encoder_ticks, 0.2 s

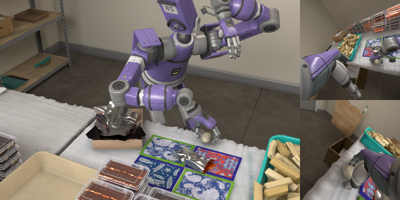R joints 107 46 -76 108 72 -58 10, 541 -70 16, 0 0 -100, 61 79 0, 53, tips 15 12 125, 21 79 125, 4 80 125, -13 81 122. L joints 161 36 -65 119 -81 111 -96, 394 77 350, 0 0 -100, -100 0 0, 96, tips 15 12 123, 21 -106 124, 4 -106 125, -13 -107 122. Torso joints 259. Camera 1684 -754 1018, -80 29 -52, 35 94 -1
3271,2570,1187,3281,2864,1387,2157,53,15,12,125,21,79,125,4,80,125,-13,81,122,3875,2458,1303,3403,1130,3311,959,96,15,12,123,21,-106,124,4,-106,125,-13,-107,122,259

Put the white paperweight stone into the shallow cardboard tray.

3271,2570,1187,3281,2865,1387,2157,34,15,21,125,21,67,125,4,68,125,-13,69,122,3875,2458,1303,3403,1130,3311,959,96,15,12,123,21,-106,124,4,-106,125,-13,-107,122,259
